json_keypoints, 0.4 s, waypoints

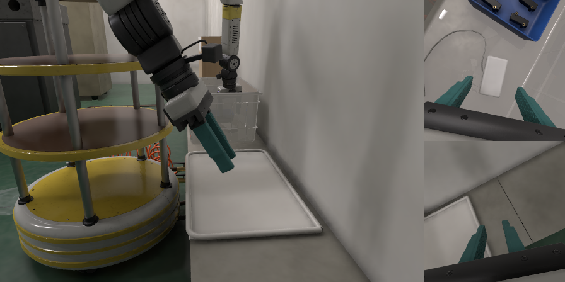R 690 -110 247, 39 33 -86, 53 -84 -8, 32. L 144 638 101, -13 20 -97, 49 87 11, 84. Camera 977 -490 450, -61 72 -33, 77 64 -1
{"right": {"points": [644.1, -149.0, 350.6, 676.6, -87.9, 249.2, 704.3, -132.0, 244.9]}, "left": {"points": [158.9, 614.5, 217.4, 169.0, 683.3, 106.6, 118.5, 593.0, 94.8]}}

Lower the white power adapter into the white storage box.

{"right": {"points": [643.9, -149.2, 350.8, 676.4, -87.9, 249.4, 704.1, -132.1, 245.1]}, "left": {"points": [143.2, 595.7, 380.0, 153.1, 663.8, 268.7, 102.7, 573.3, 257.6]}}
